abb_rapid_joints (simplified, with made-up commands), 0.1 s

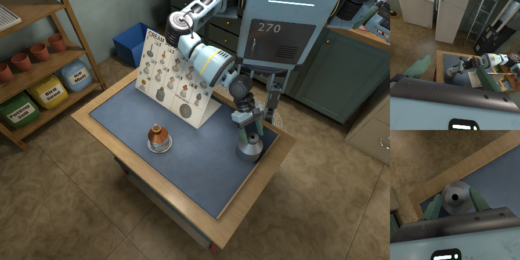R joints 99 30 -108 96 -110 42 33, 544 -60 136, 41 39 -82, 68 -73 0, 66. L joints 82 54 -26 125 -93 74 30, 421 184 521, 64 -66 -39, -67 -73 13, 110. Torso joints 513. Base. Camera 1064 -186 903, -55 -11 -83, -19 98 0
T_ROB_R: MoveAbsJ [99.1,30.3,-107.7,95.7,-109.9,41.6,32.9], v10, fine, tool0;
T_ROB_R: g_MoveTo 65.6;
T_ROB_L: MoveAbsJ [82.0,54.4,-26.3,125.1,-93.4,73.8,29.7], v10, fine, tool0;
T_ROB_L: g_MoveTo 110.0;
Set_torso [513.4];
Set_base [0.0,0.0,0.0];

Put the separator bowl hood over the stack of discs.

T_ROB_R: MoveAbsJ [99.0,30.0,-108.7,95.4,-110.3,40.6,33.4], v50, fine, tool0;
T_ROB_L: MoveAbsJ [81.9,54.4,-26.4,125.1,-93.5,73.7,29.6], v10, fine, tool0;
Set_base [-0.2,-0.1,0.0];
